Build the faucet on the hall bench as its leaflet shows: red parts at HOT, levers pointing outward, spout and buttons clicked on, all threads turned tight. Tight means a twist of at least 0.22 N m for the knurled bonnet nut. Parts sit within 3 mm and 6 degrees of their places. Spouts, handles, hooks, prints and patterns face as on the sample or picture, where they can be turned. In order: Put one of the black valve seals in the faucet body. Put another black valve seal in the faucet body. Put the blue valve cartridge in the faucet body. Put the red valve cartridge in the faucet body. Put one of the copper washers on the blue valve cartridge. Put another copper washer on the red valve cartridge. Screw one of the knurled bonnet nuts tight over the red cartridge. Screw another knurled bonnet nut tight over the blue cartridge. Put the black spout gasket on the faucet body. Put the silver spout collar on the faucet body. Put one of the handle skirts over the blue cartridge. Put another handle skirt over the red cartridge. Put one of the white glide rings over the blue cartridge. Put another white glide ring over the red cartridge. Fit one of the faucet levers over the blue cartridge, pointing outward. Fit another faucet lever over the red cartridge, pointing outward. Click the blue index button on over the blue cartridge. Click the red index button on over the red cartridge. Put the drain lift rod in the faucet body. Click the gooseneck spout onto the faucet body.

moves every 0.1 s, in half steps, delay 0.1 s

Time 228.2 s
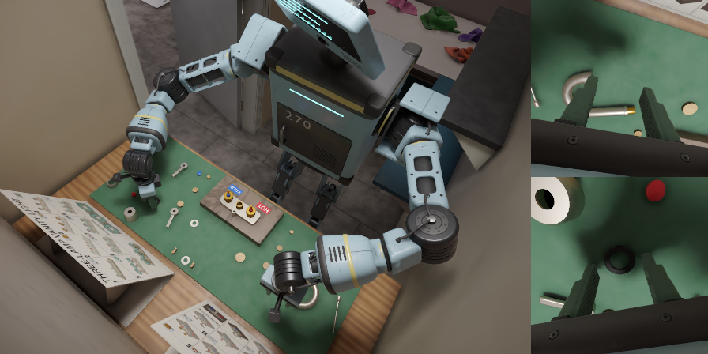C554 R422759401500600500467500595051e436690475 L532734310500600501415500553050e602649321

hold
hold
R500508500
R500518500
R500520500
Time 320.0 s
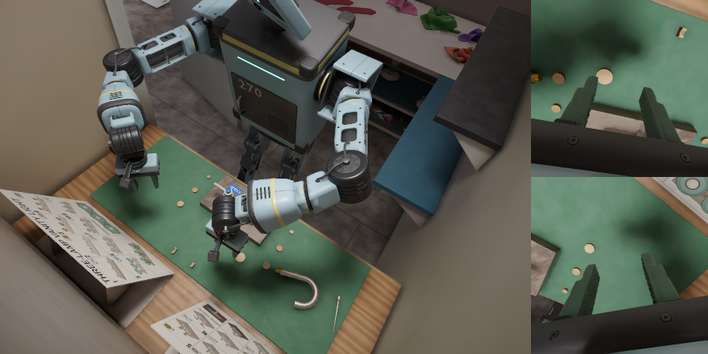C554 R427719389501600500402501481050e405666462 L496734344499600500415500552040e567649355

L580518462489492507500e579496494
L595520455487492506500e590496499
L598520455487492506500e594502504
L599522453486490508500
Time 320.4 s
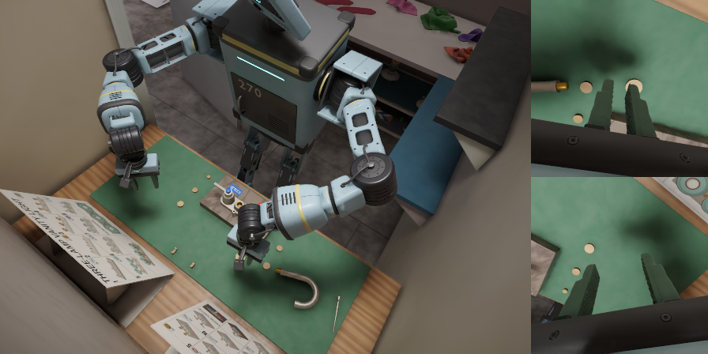C554 R428719389501600500402501481050e405666462 L511738337496600493412500548016e580649355

L601526454487490506500e601526515
L601522454487490506500
L602522452487490506500
L599522453487492506500
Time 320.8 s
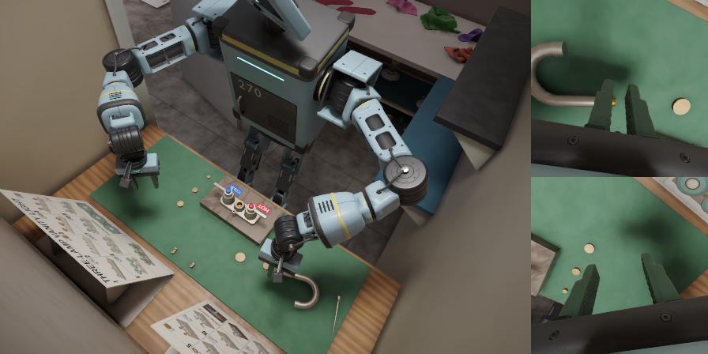C554 R428719389501600500402501481050e405666462 L535743326491598481409500541016e606654359

L599524453487492506500e581526536
L601522454485490505500
L602522452485490505500
L599522453485490505500
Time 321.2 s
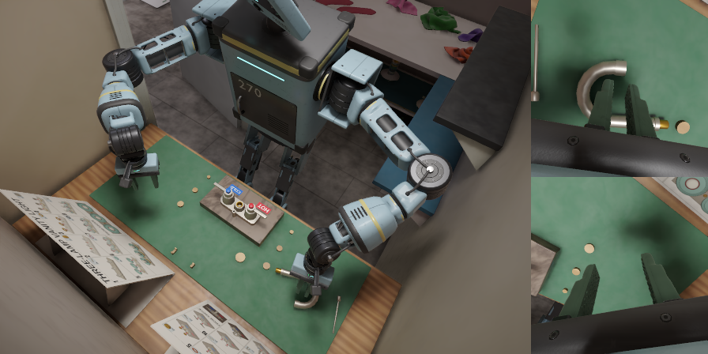C554 R427719389501600500402501481050e405666462 L554747318489595472407500536016e619658365

L597522454485492505500
L586522459486492503500
L572522467489494503500
L543522480494496501500
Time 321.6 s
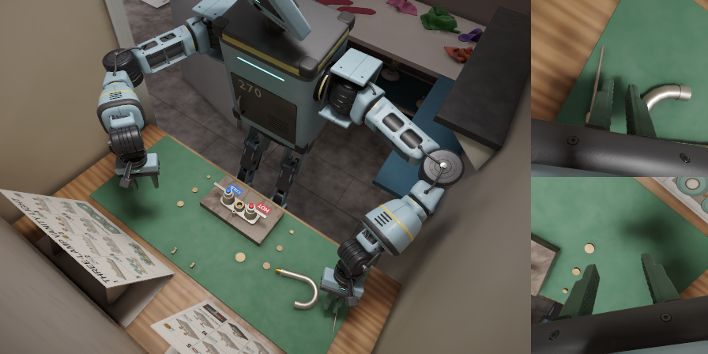C554 R428719389501600500402501481050e405666462 L576753307488591461404500529016e630660373

L519522493
L503514499
L500506500
hold
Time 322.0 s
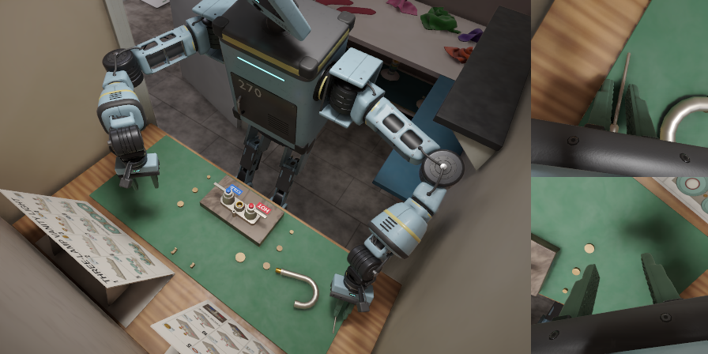C554 R427719389501600500402501481050e405666462 L580756306488591459404500528016e629661373

hold
L494506501
L491514504497500501500
L493522503
